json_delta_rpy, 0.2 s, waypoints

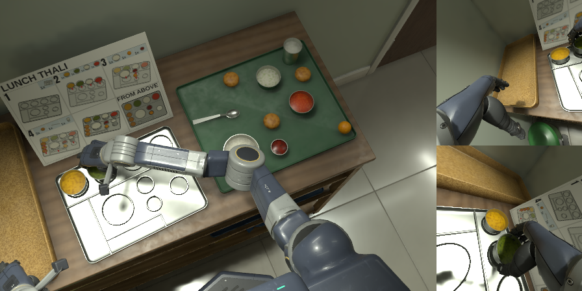R 652 24 54, 0 -1 -100, 83 56 -1, 64, tips 15 8 124, 21 87 126, 3 87 125, -13 82 122, -27 83 109. L 470 310 199, 0 0 -100, -97 -24 0, 96, tips 15 12 123, 21 -106 124, 4 -106 125, -13 -107 122, -28 -104 102. Base. Camera 121 19 1369, 26 -22 -94, -64 -77 0

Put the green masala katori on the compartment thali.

{"right": {"position": {"x": 0.0, "y": -0.3, "z": -0.3}, "rotation": {"roll": 0.3, "pitch": -0.2, "yaw": 0.0}, "grip": 0.52, "thumb": {"thumb_x": -1.0, "thumb_y": 13.0, "thumb_z": 0.0}, "index": {"index_x": 0.0, "index_y": -7.8, "index_z": 0.0}, "middle": {"middle_x": 0.3, "middle_y": -5.8, "middle_z": -0.4}, "ring": {"ring_x": 0.1, "ring_y": 0.1, "ring_z": 0.0}, "little": {"little_x": 0.0, "little_y": 0.6, "little_z": 0.0}}, "left": {"position": {"x": -0.2, "y": 0.1, "z": 0.0}, "rotation": {"roll": 0.1, "pitch": 0.0, "yaw": 0.0}}, "base": {"forward": -0.2, "left": -0.1, "turn_left": 0.0}}
